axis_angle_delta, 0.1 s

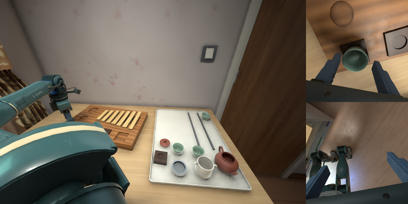R 336 -344 1115, 0 0 -100, 0 -100 0, 110. L 70 733 894, 0 0 -100, 11 -99 0, 60. Base. Head 50 29. Camera 88 69 1270, 57 67 -48, 76 -65 0

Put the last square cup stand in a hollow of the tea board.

right position: 0.0 0.0 0.0
left position: 1.8 -3.1 1.1; rotation: -0.01 0.02 -1.00 3.5; gripper: 7.0
base: 0.0 0.0 0.0
head: 0.1 0.0
